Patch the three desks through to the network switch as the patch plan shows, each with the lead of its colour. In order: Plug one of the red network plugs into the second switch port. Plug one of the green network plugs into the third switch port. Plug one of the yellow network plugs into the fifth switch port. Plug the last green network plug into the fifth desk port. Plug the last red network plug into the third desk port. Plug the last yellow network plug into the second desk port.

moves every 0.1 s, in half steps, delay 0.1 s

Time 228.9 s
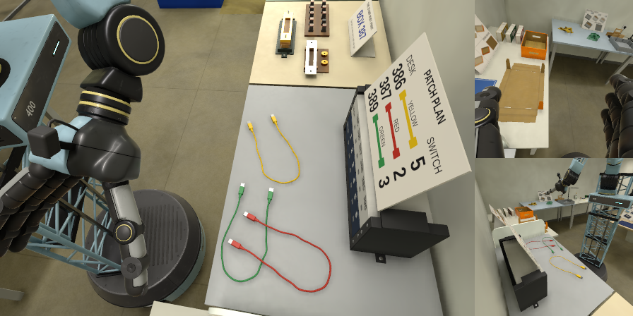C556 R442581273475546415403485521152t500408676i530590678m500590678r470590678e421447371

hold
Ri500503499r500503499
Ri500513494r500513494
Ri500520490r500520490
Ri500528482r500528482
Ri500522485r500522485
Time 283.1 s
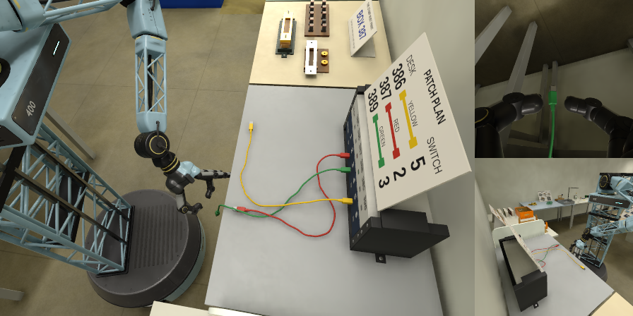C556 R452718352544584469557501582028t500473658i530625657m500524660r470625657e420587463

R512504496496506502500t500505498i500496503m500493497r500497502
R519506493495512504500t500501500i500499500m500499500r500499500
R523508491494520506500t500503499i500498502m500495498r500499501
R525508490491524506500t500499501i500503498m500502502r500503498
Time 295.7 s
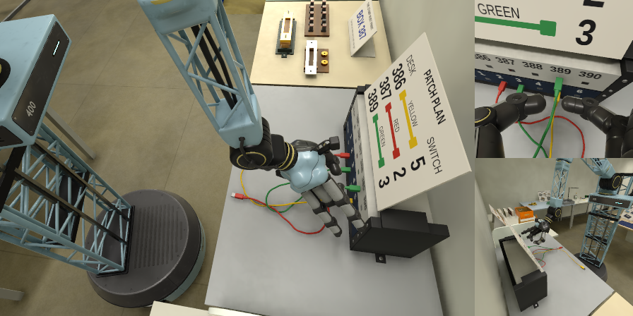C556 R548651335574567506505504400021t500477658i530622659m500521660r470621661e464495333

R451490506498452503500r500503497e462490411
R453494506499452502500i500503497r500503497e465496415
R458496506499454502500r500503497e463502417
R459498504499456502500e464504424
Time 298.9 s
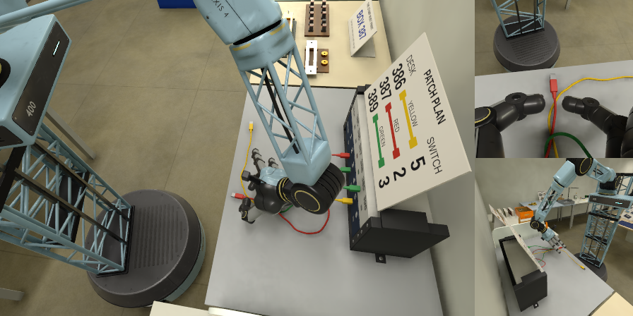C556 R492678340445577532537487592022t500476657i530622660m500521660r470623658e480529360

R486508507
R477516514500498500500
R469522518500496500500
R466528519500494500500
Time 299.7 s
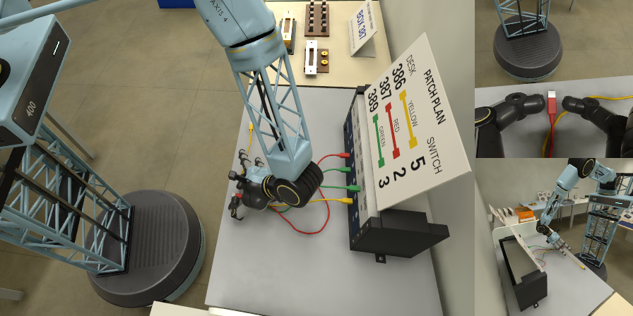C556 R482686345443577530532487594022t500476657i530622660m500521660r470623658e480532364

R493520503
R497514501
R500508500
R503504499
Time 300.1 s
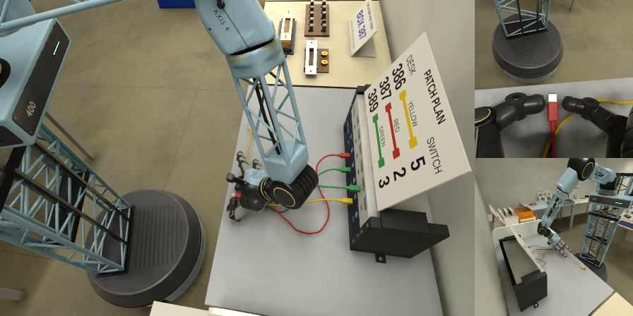C556 R481690346444577530532487594021t500476657i530622660m500521660r470623658e481535365

R506504499t500500501
R510504499
R514504497
R517504496t500499502e502508489
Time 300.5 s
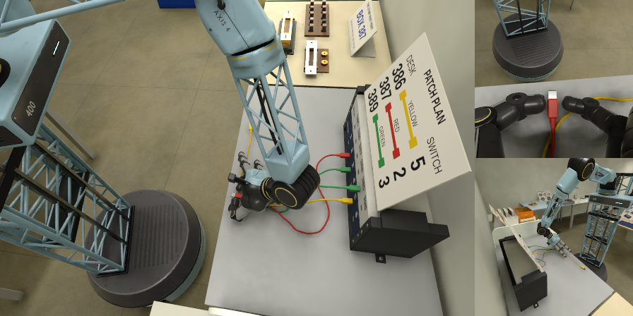C556 R483690345444577530532487594021t500477657i530622660m500521660r470623658e481536365

R518504495t500498502e503510485
R518504495
R515504495
R512506496t500497503
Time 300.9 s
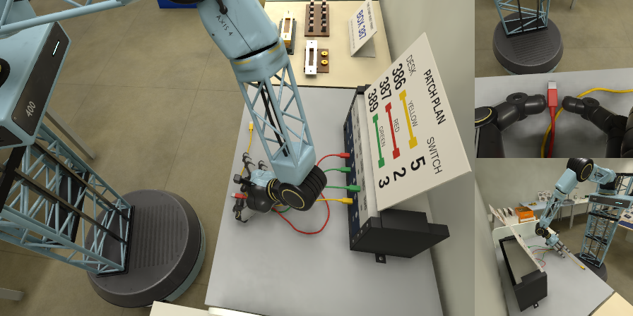C556 R486690345444577530532487594020t500478657i530622660m500521660r470623658e481537363

R509506497
Rt500496503
hold
hold
Rt500501502i500503497m500496500
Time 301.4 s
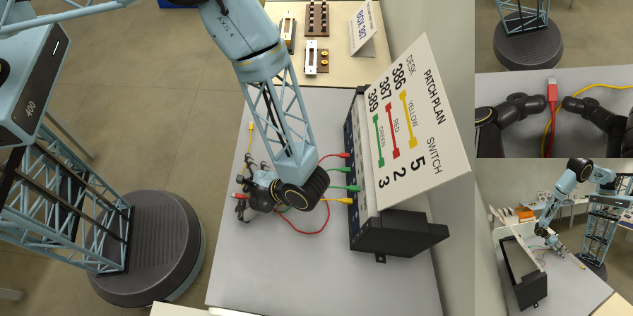C556 R487690344444577529532487594020t500478657i530622660m500521660r470623658e481538363

Rt500503501m500495500
Rt500504501m500495500
Rm500494500
R501504503t500502501m500494500
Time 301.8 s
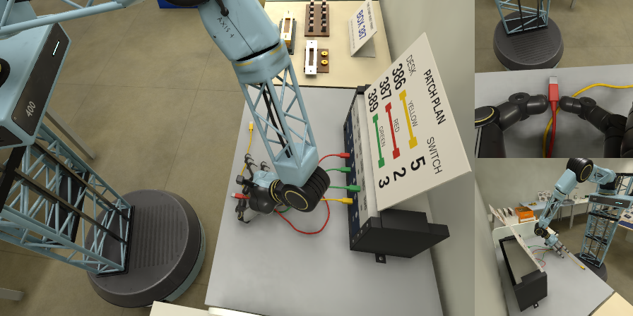C556 R487690344444577529532487594012t500481657i530621660m500517660r470623658e481538363

Rt500502501
Rt500498501m500498499
Rt500505498i500502498m500489494r500499500
Rt500510494i500498501m500480488r500496503
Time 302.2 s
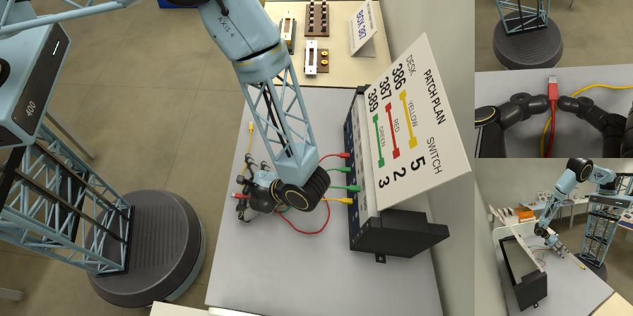C556 R488690344444577530532487594009t500482657i530621660m500514661r470623658e481538363

Rt500515492i500494504m500475484r500493506
R499500502i500493505r500493505
R499492502i500495504m500476484r500493505
R498484503t500515491i500498501r500492505
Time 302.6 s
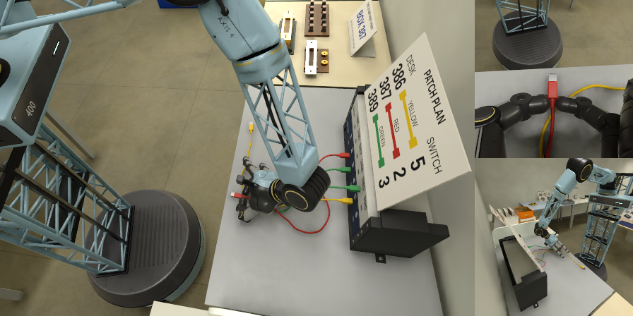C556 R488690344444577530532486594006t500482658i530610669m500512660r470616664e481538363

R497474505r500492505
R496468509t500513492i500499500m500481488r500492505
R496466509t500509494i500500499m500486492r500492505
R497474508t500507496m500489494r500492505
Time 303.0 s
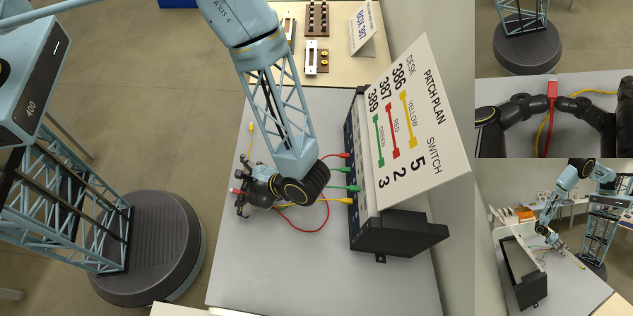C556 R487684346444577530532487594006t500482658i530603673m500512660r470606671e481533364

Ri500505497r500493504
hold
R502500501
hold
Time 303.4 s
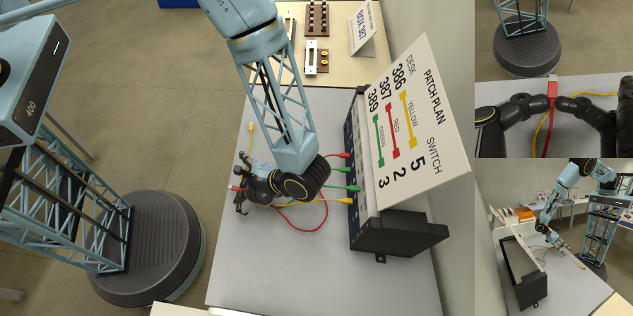C556 R487682346444577530532487594006t500482658i530604673m500511660r470599675e480530366

R500496504
R499492513
R499482528500504500500e495478508
R503470540500512500500e492466509
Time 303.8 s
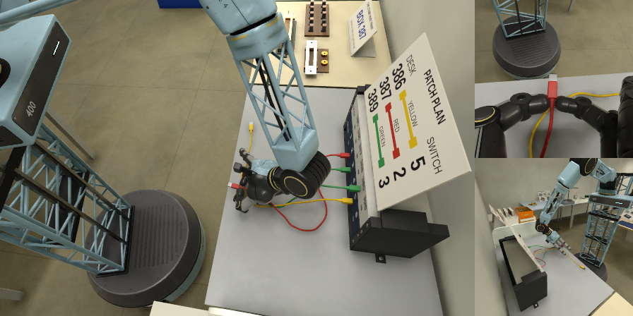C556 R487681348444577530532487594006t500482658i530605672m500511660r470598675e480529367

R510460540499526502500e490458505
R520454535497540501500e489456491
R528454523499550502500t500509495i500502498m500488494e487452475
R531454511499556502500t500510494m500486492e487454465
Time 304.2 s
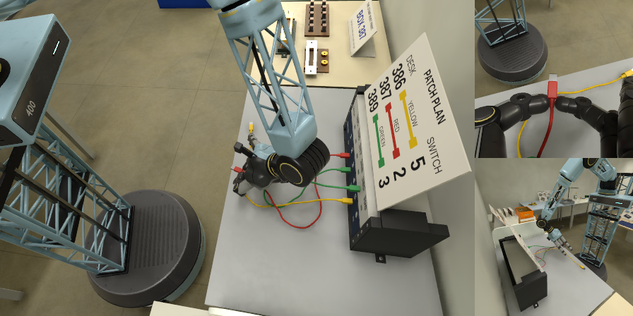C556 R490672357452578541552489584006t500482658i530605672m500511660r470598675e478520368

R534458503499560502500t500512493m500483490
R536462500499560502500t500513492m500481488
R537464498501560503500t500514491m500479486
R537466498501560503500t500516490m500476484
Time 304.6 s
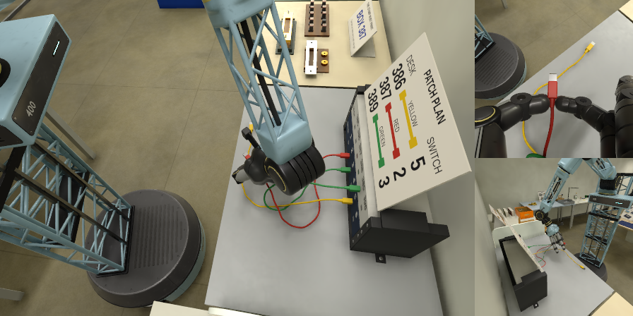C556 R498663358472578556584491554006t500482658i530602674m500512660r470598675e475511361

R537468495499560502500
R537470498499560502500t500517490m500475484e480456475
R537472498501560503500t500517489
R538474496501560503500
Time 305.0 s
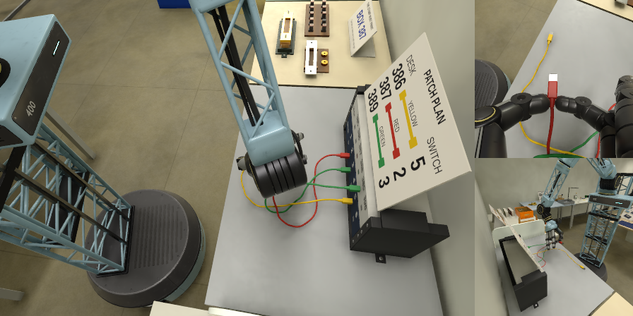C556 R507656358498578563599494511006t500482659i530601674m500512661r470598675e471502356

R539478499501560503500
R540482500501560503500
R540486500502558501500
R539492499502558501500
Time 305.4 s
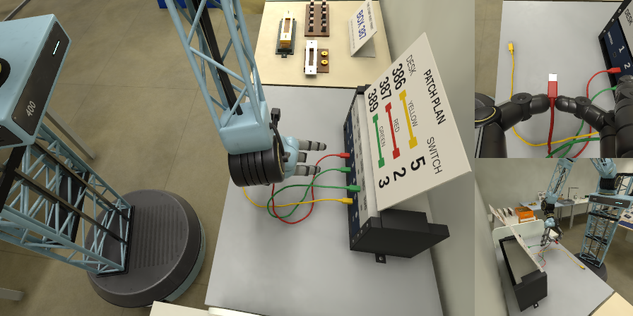C556 R516652358523578558594497467006t500483659i530601674m500512661r470598675e467494355

R539494499501560503500
R538498503501560503500
R540502504502560501500
R539506506502560501500
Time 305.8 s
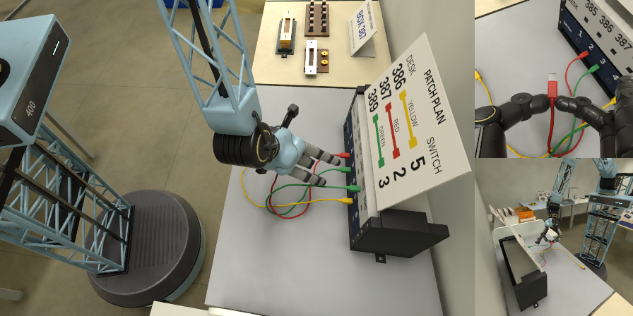C556 R525651357544578544570499429006t500483659i530601674m500512661r470598675e464490357

R536508507500560500500e499500557
R536512511500560500500e502508575
R539516513500558500500e502518585
R540520512500558500500e501524594
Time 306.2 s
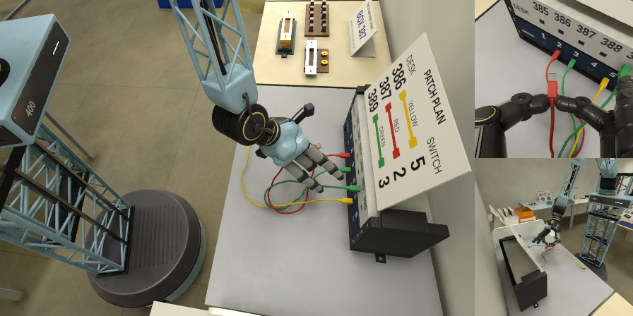C556 R534653358558579521532502405006t500483659i530601674m500512661r470598675e464490367

R543520511500556500500e503530595
R546520511498548499500e502536592
R548518510498538499500e502538578
R549516505498528499500
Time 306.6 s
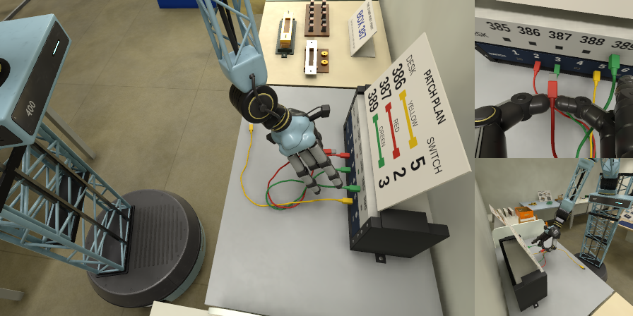C556 R543658359562579499495503400006t500483659i530601674m500512661r470598675e465495383

R542510501498518499500t500518489m500474482
R532506499498508499500
R520502499498502499500
R510500499
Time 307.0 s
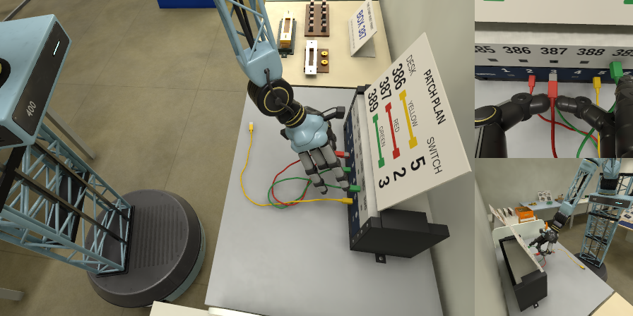C556 R552660359561579492483503402006t500483659i530601674m500512661r470598675e466501390

hold
hold
hold
Ri500506496m500473481r500512493
Rr500515491
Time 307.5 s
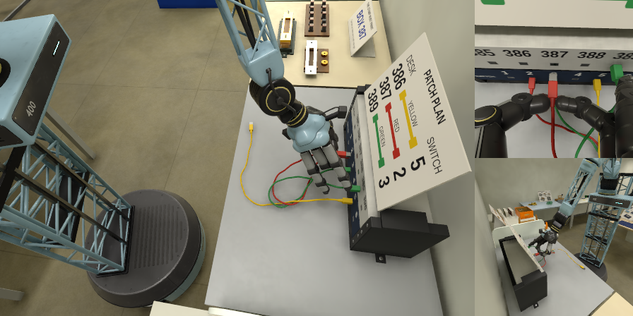C556 R552660359561578491483502402006t500483659i530601674m500512661r470598675e466501391

Rr500514491
Rr500513490
Ri500506496r500512491
Rr500513490
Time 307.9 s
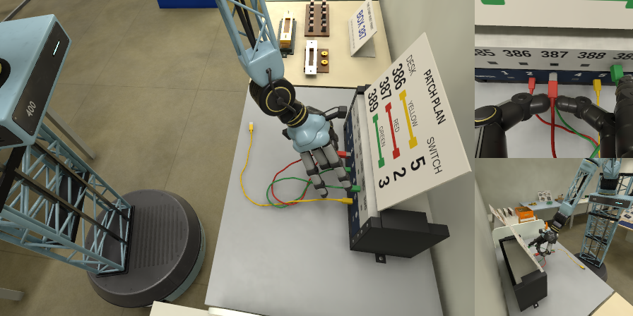C556 R552660359562578491483502401006t500483659i530602674m500512661r470614666e466501391

hold
Ri500506496
hold
hold
R503500499
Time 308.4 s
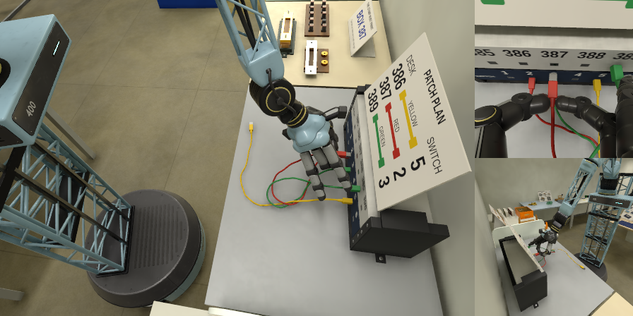C556 R552660359562578491483502401006t500483659i530603673m500512661r470625656e466501391

R506500499503500499500
R509500497507500500500
R513500494509500501500i500506496r500502498
R513500494509500501500i500506496
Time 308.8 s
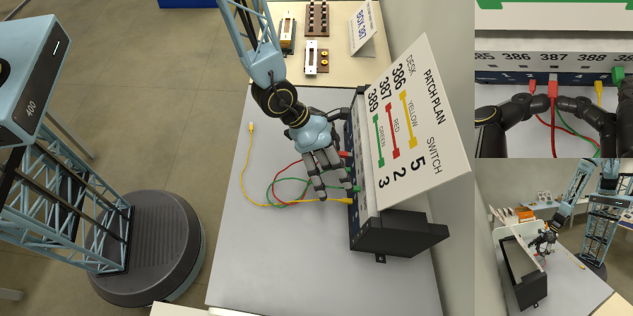C556 R554660359562578493483505402006t500483659i530605672m500512661r470625656e467501388

R513502499i500506496
R511502498504498500500i500506496
R510502499i500506496
R511500498i500506496
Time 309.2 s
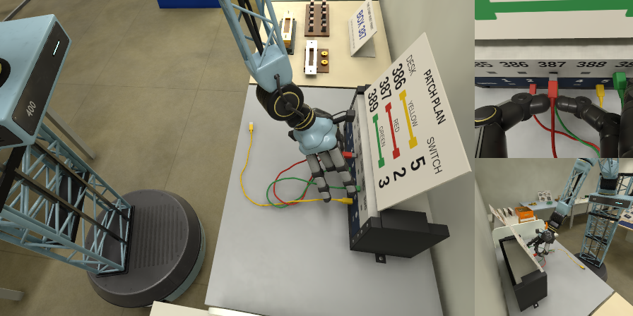C556 R556660358561579496483508402006t500483659i530611668m500512661r470625656e468501382

R508500498i500505496
R508498498
hold
hold
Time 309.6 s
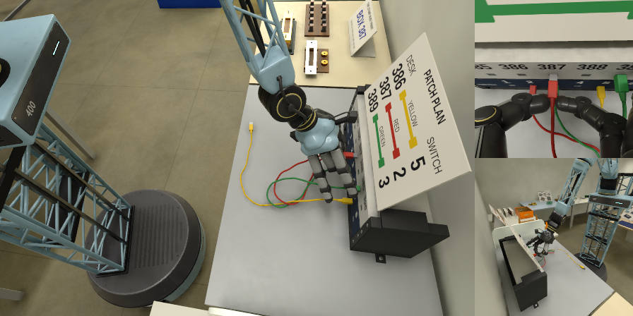C556 R557660358561579496483509402006t500483659i530616664m500512661r470625656e469501380

R508500498
R513500499503500499500
R518498498500502500500
R524498496497504501500
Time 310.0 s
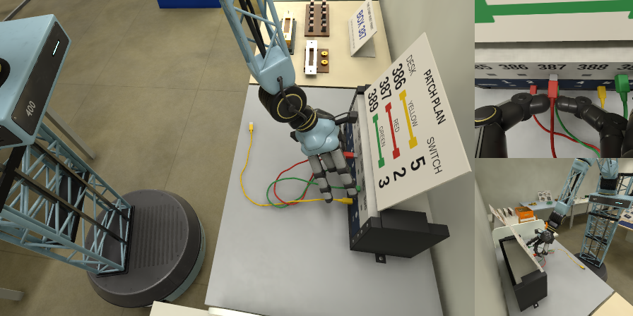C556 R557660358561579497483509402006t500483659i530617664m500512661r470625656e469501378

R530500498496504500500
R529502495496504500500i500509492
R525500495
R529500492i500508493
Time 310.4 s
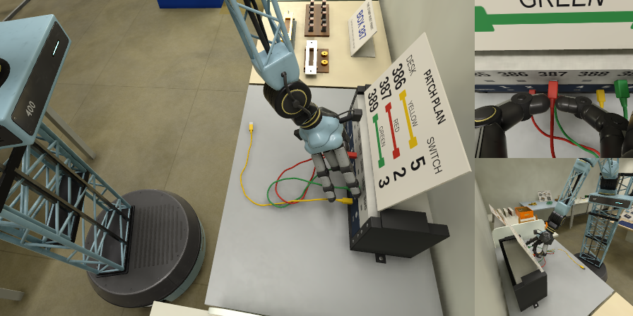C556 R560660358561579493481506402006t500483659i530620661m500512661r470626656e469502383

R526502493500502500500
hold
hold
R517502496
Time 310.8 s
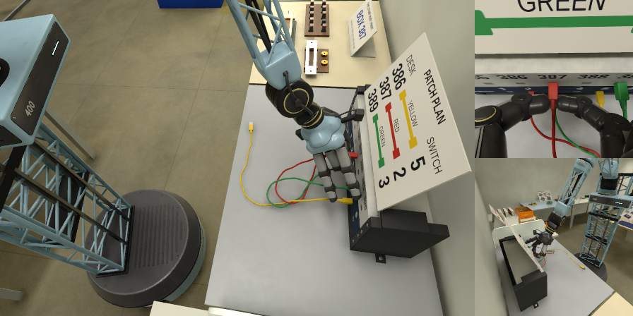C556 R560660358560579493481506402006t500483658i530626656m500513661r470626656e469503383

R511500498
R507500500
R503502499e500504512
Re500504507
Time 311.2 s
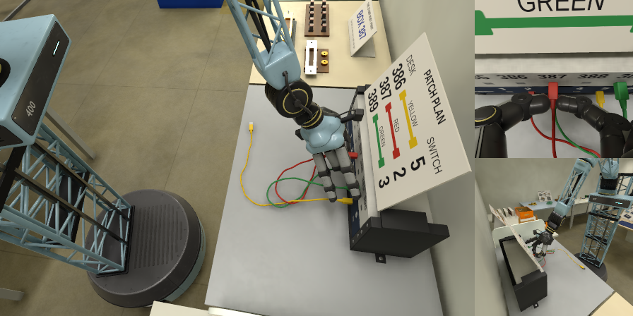C556 R560660358561579493481506402006t500483658i530626656m500513661r470626656e469502383

hold
hold
hold
R504500500t500499500i500499501m500503499r500499500
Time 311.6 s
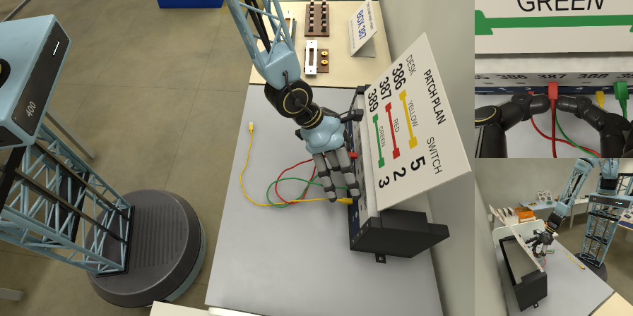C556 R560660358561579493481506402006t500483658i530626656m500513661r470626656e469503384

Rt500495500m500508498
R504498500t500491500m500512498r500500499
R503496499t500490500i500499501m500512499r500504496
R496488500t500495500m500505501
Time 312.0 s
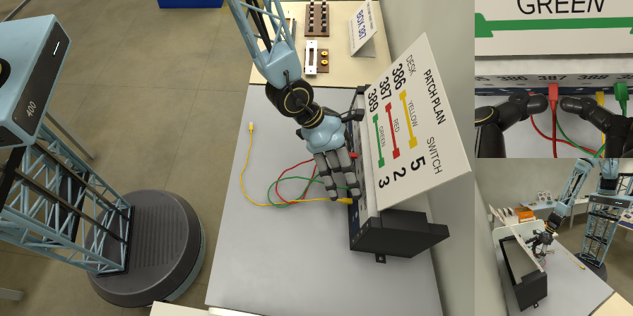C556 R561660358560579492480506402019t500478658i530625656m500521659r470621660e468503384

R488480500500496500500t500499500m500500501r500507494
R474472500498486499500m500497501r500507493
R457468496497476498500r500503497
R441474495497466498500t500501500r500499501
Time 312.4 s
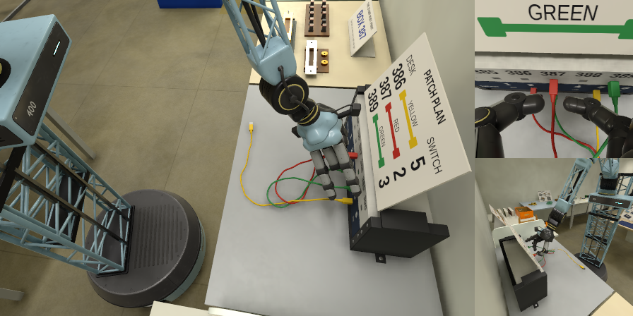C556 R556655358561579496487505401024t500475658i530625657m500522660r470627655e467498382

R432482499496454500500e488460435
R424492508497446498500e491470432
R418498516498442496500e495478437
R418500528498440496500e496486452
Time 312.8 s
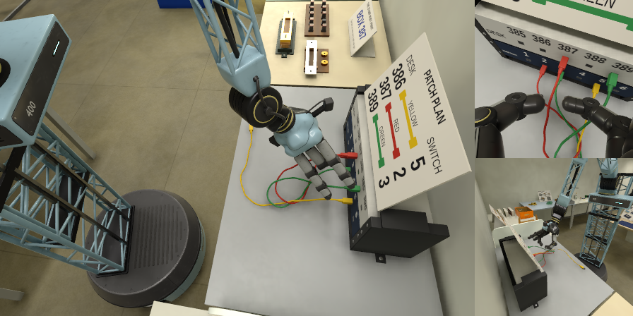C556 R541651359561578514522501402022t500476658i530625657m500521660r470625657e464490372

R417502539498440496500e497492465
R419506548498442496500
R420508553499442494500
R424514558500444493500
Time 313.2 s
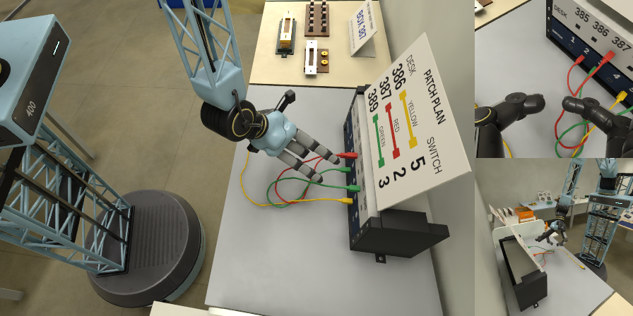C556 R523652369553576537561496421022t500476658i530625657m500521660r470625657e463487365

R426520559500444493500
R430528560500442493500e519530508
R436536559502442494500e524540511
R442546556502442494500e528552511
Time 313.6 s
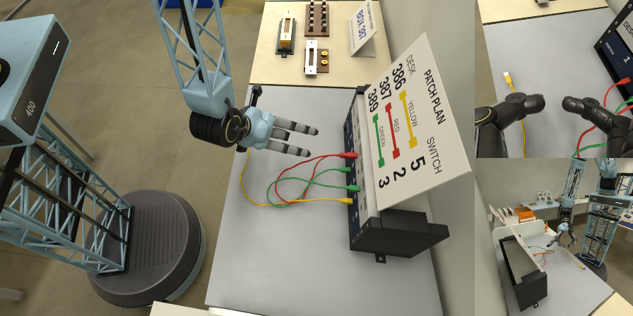C556 R508656382538574555587490453022t500476658i530625657m500521660r470625657e465491366

R447554552503444495500
R457560544502452497500
R467562536502460497500
R477556528502470497500
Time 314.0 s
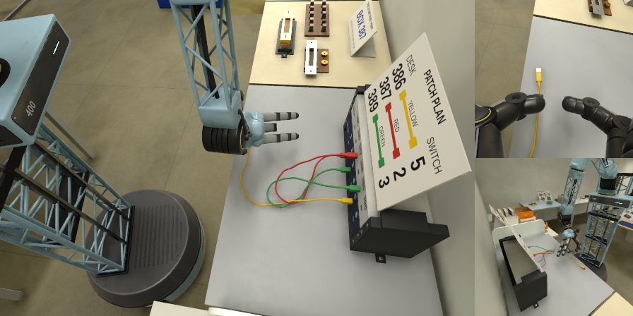C556 R497668393518572567598487489022t500476658i530625657m500521660r470625657e471503368

R486548522503482499500
R493534515500492500500
R498522511500496500500
R498510506
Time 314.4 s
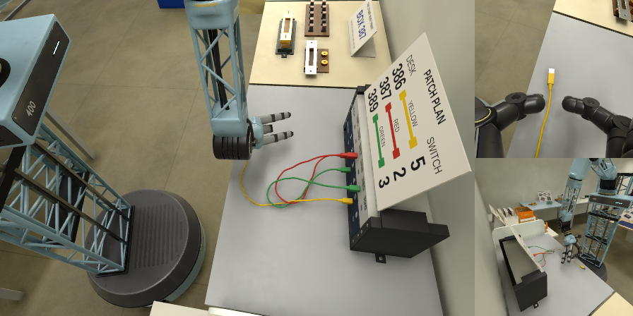C556 R494677397510571569599486501022t500476658i530625657m500521660r470625657e475514370

R499504502
hold
hold
R501504506
R501510513
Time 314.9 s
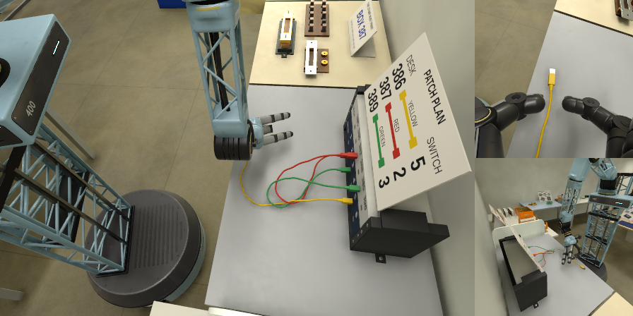C556 R494678398510571570599486501022t500476658i530625657m500521660r470625657e476515371

R501518524500502500500
R501524532
R501530532500502500500
R501530527498502499500
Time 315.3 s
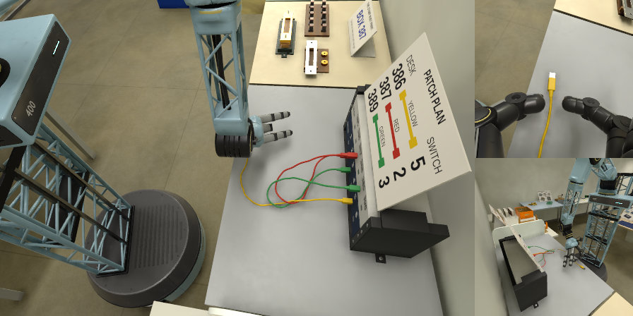C556 R494681402510571570599486500022t500476658i530625657m500521660r470625657e477518373

R503530521498502499500
R501526517e505526515
R500522512e504522512
R500518507e503518507
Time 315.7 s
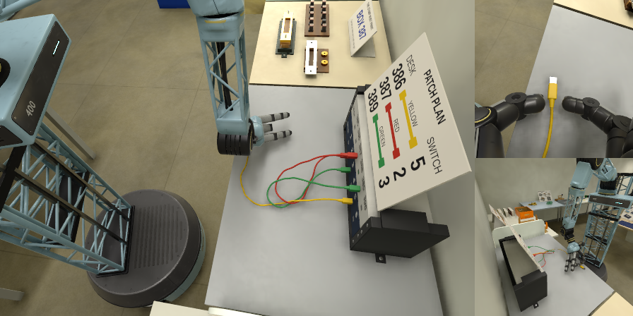C556 R495688407511571569599486499022t500476658i530625657m500521660r470625657e478524376

R501514503e502512504
R500508500
R502508501
R503508499t500499502
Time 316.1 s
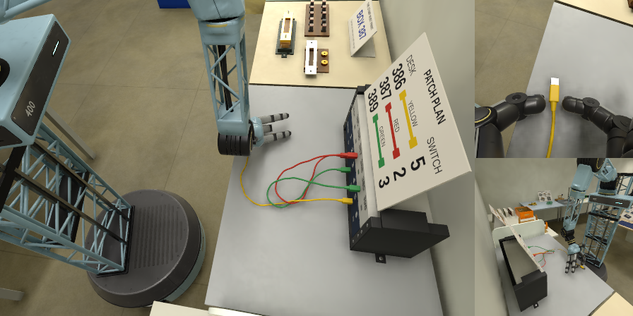C556 R494690408511571569599486499021t500477656i530625657m500521660r470625657e478526377

hold
Rt500498503
Rt500499503m500498500
Rt500503502m500495500
Rm500495500
Rm500495500
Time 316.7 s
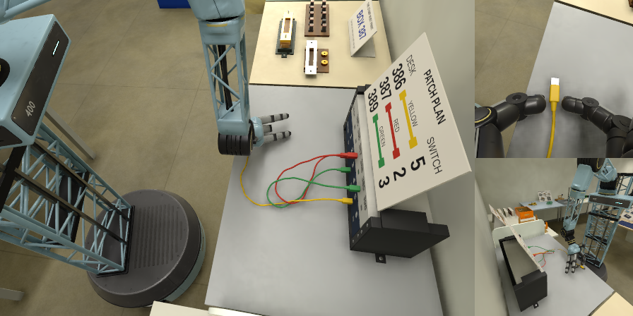C556 R494690408510572569599487499019t500478656i530625657m500520660r470625657e478526377

Rt500502502m500495500
Rt500502502m500495500
Rt500503501m500495500
Rt500498501m500499499
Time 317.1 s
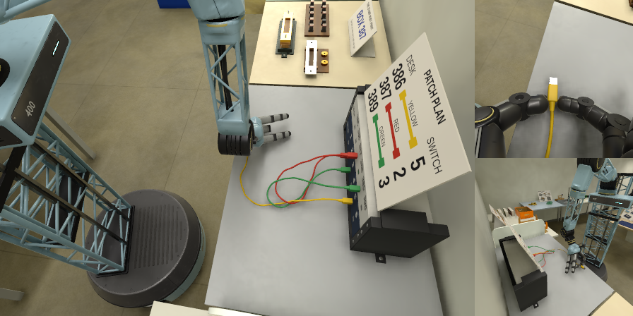C556 R494690408510572569599486499010t500481657i530625657m500514661r470625657e478526377

Rt500503498i500498502m500490494r500498502
Rt500509495i500495505m500482488r500494505
R503504499t500514493i500491507m500477484r500491508
R503496499501502498500i500491507m500478486r500492507
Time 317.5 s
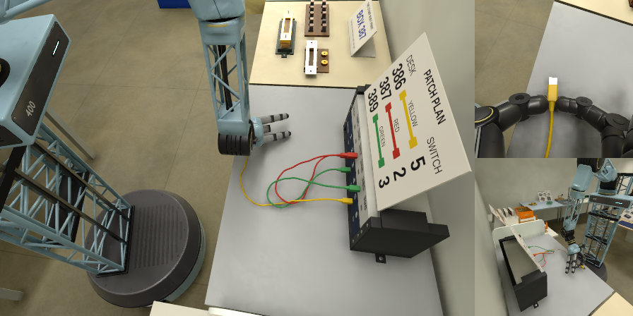C556 R494690408510572569599486499008t500481656i530623659m500512659r470623659e478526377

R504484498501504498500t500515493i500492506m500477486r500492506
R505462496500510500500t500515492i500492505r500492506
R512444493500518500500t500512494i500492505m500481489r500493505
R521432490502530501500t500509495i500492505m500486492r500496502
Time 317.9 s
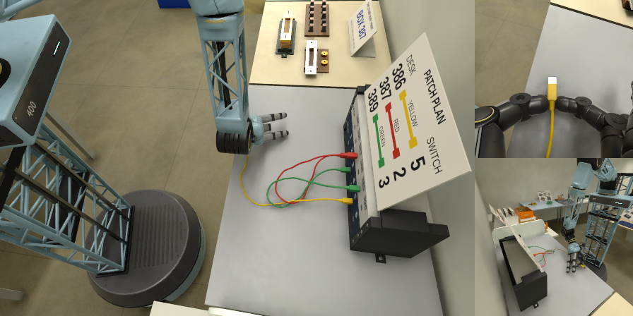C556 R495687408513572569599486495007t500482657i530612667m500512660r470611668e477522376

R531430485501542503500t500508495i500492505
R538430482501550503500t500507496i500492505m500488493e473428497
R542432479503556502500t500509495i500492504m500486492r500504497e471432505
R547436476503558502500t500510494i500494503m500484490r500506496e470436509
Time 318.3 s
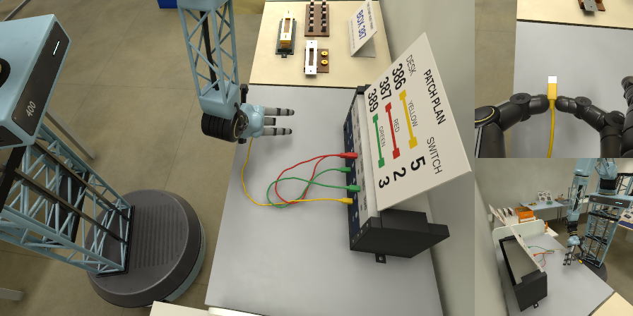C556 R502672405532572562593488467006t500482657i530603673m500511660r470601674e472507374

R551442473502558501500t500512493i500496502m500481488
R556446472502558501500t500513492i500496502m500479486
R560454470503558502500t500515491i500497501m500477485
R564464463503558502500e474468533
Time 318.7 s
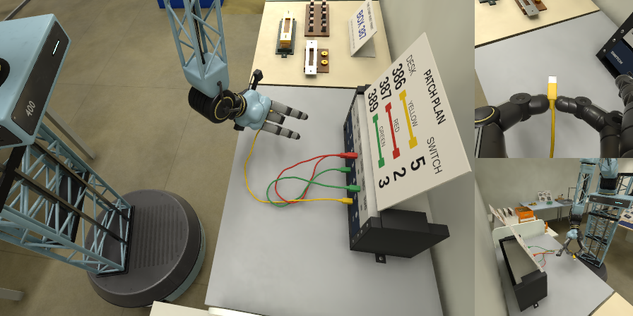C556 R514659399554571544571490430006t500482657i530597676m500512660r470602674e466494376

R569472459502558501500t500516490m500475484
R572484456502558501500
R572494451503558499500
R571510446501558498500
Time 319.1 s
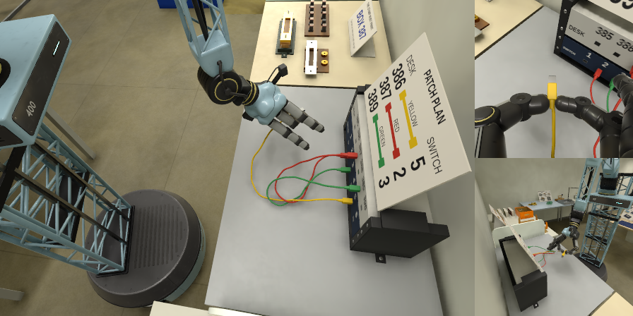C556 R529652389567572520535494406006t500482658i530594676m500511661r470602674e461489382

R568520446500554500500e506536564
R567524453500546500500e509544560
R563522458501538498500
R557520468498526499500
